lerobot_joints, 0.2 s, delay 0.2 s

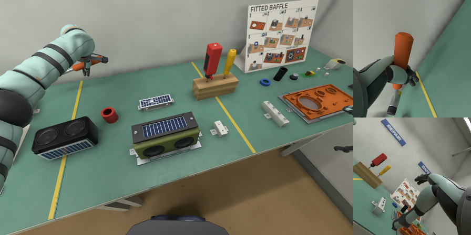R joints -43 67 39 121 24 23 39, 427 -449 121, 78 25 -57, 55 18 82, 81, tips 13 -21 97, 18 100 98, 3 100 99. L joints 89 52 -55 48 68 -94 63, 731 429 82, -17 34 -92, -89 -45 0, 0, tips 12 -56 94, 17 -32 99, 4 -29 96. Torso joints 137. Base. Head 2 37. Camera 221 2 435, 60 2 -80, 3 -100 -1
{"right_j1.pos": -43.3, "right_j2.pos": 67.3, "right_j3.pos": 39.1, "right_j4.pos": 120.7, "right_j5.pos": 24.4, "right_j6.pos": 22.9, "right_j7.pos": 39.4, "right_grip.pos": 100, "right_thumb_x.pos": 13.4, "right_thumb_y.pos": -21.0, "right_thumb_z.pos": 97.0, "right_index_x.pos": 17.6, "right_index_y.pos": 100.0, "right_index_z.pos": 97.9, "right_middle_x.pos": 3.2, "right_middle_y.pos": 100.3, "right_middle_z.pos": 99.3, "left_j1.pos": 88.7, "left_j2.pos": 51.6, "left_j3.pos": -55.1, "left_j4.pos": 47.7, "left_j5.pos": 67.8, "left_j6.pos": -94.1, "left_j7.pos": 62.9, "left_grip.pos": 0, "left_thumb_x.pos": 12.2, "left_thumb_y.pos": -56.4, "left_thumb_z.pos": 94.0, "left_index_x.pos": 16.6, "left_index_y.pos": -32.0, "left_index_z.pos": 99.3, "left_middle_x.pos": 4.5, "left_middle_y.pos": -28.8, "left_middle_z.pos": 95.7, "t1.pos": 137.3, "forward.pos": 0.0, "left.pos": 0.0, "turn_left.pos": 0.0, "pan.pos": 1.5, "tilt.pos": 36.9}

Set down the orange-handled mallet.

{"right_j1.pos": -43.2, "right_j2.pos": 67.3, "right_j3.pos": 39.1, "right_j4.pos": 120.6, "right_j5.pos": 24.3, "right_j6.pos": 23.0, "right_j7.pos": 39.3, "right_grip.pos": 100, "right_thumb_x.pos": 12.7, "right_thumb_y.pos": -21.9, "right_thumb_z.pos": 97.3, "right_index_x.pos": 17.6, "right_index_y.pos": 100.0, "right_index_z.pos": 97.9, "right_middle_x.pos": 3.2, "right_middle_y.pos": 100.2, "right_middle_z.pos": 99.3, "left_j1.pos": 87.2, "left_j2.pos": 51.1, "left_j3.pos": -55.5, "left_j4.pos": 47.7, "left_j5.pos": 66.3, "left_j6.pos": -92.3, "left_j7.pos": 63.3, "left_grip.pos": 0, "left_thumb_x.pos": 21.1, "left_thumb_y.pos": -66.4, "left_thumb_z.pos": 87.9, "left_index_x.pos": 15.5, "left_index_y.pos": -18.4, "left_index_z.pos": 89.9, "left_middle_x.pos": 4.5, "left_middle_y.pos": -25.3, "left_middle_z.pos": 93.4, "t1.pos": 137.4, "forward.pos": 0.0, "left.pos": 0.0, "turn_left.pos": 0.0, "pan.pos": 1.6, "tilt.pos": 36.9}
